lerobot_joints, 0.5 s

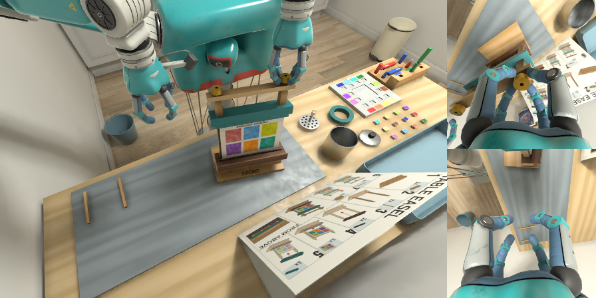R joints 133 78 -106 105 125 -91 101, 407 -291 306, 0 0 -100, 59 -81 0, 40, tips 0 -27 123, 27 0 123, 0 27 123, -27 0 123. L joints 153 32 -122 88 -30 65 151, 430 17 320, 19 -4 -98, -8 100 -5, 28, tips 0 21 123, 21 0 123, 0 -21 124, -21 0 123. Torso joints 371. Base. Camera 772 -273 646, -52 19 -83, 37 93 -2
{"right_j1.pos": 133.2, "right_j2.pos": 77.7, "right_j3.pos": -106.4, "right_j4.pos": 105.3, "right_j5.pos": 125.5, "right_j6.pos": -90.9, "right_j7.pos": 100.7, "right_grip.pos": 32, "right_thumb_x.pos": 0.0, "right_thumb_y.pos": -26.6, "right_thumb_z.pos": 122.9, "right_index_x.pos": 27.0, "right_index_y.pos": 0.0, "right_index_z.pos": 123.1, "right_middle_x.pos": 0.0, "right_middle_y.pos": 26.6, "right_middle_z.pos": 123.3, "right_ring_x.pos": -26.8, "right_ring_y.pos": 0.0, "right_ring_z.pos": 123.5, "left_j1.pos": 153.2, "left_j2.pos": 31.7, "left_j3.pos": -122.4, "left_j4.pos": 88.0, "left_j5.pos": -30.4, "left_j6.pos": 65.1, "left_j7.pos": 151.1, "left_grip.pos": 22, "left_thumb_x.pos": 0.0, "left_thumb_y.pos": 20.7, "left_thumb_z.pos": 122.8, "left_index_x.pos": 20.7, "left_index_y.pos": 0.0, "left_index_z.pos": 123.4, "left_middle_x.pos": 0.0, "left_middle_y.pos": -20.6, "left_middle_z.pos": 123.6, "left_ring_x.pos": -20.9, "left_ring_y.pos": 0.0, "left_ring_z.pos": 123.1, "t1.pos": 371.4, "forward.pos": 0.0, "left.pos": 0.0, "turn_left.pos": 0.0}

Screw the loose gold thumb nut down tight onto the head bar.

{"right_j1.pos": 133.2, "right_j2.pos": 77.8, "right_j3.pos": -106.4, "right_j4.pos": 105.3, "right_j5.pos": 125.5, "right_j6.pos": -90.8, "right_j7.pos": 100.7, "right_grip.pos": 32, "right_thumb_x.pos": 0.0, "right_thumb_y.pos": -26.8, "right_thumb_z.pos": 123.0, "right_index_x.pos": 26.8, "right_index_y.pos": 0.0, "right_index_z.pos": 123.4, "right_middle_x.pos": 0.0, "right_middle_y.pos": 26.9, "right_middle_z.pos": 123.4, "right_ring_x.pos": -26.6, "right_ring_y.pos": 0.0, "right_ring_z.pos": 123.5, "left_j1.pos": 145.6, "left_j2.pos": 35.6, "left_j3.pos": -110.7, "left_j4.pos": 88.3, "left_j5.pos": -42.3, "left_j6.pos": 70.4, "left_j7.pos": 103.1, "left_grip.pos": 5, "left_thumb_x.pos": 0.0, "left_thumb_y.pos": 3.0, "left_thumb_z.pos": 113.6, "left_index_x.pos": -5.1, "left_index_y.pos": 0.0, "left_index_z.pos": 108.8, "left_middle_x.pos": 0.0, "left_middle_y.pos": 5.4, "left_middle_z.pos": 108.3, "left_ring_x.pos": 4.7, "left_ring_y.pos": 0.0, "left_ring_z.pos": 108.5, "t1.pos": 371.7, "forward.pos": 0.0, "left.pos": 0.0, "turn_left.pos": 0.0}
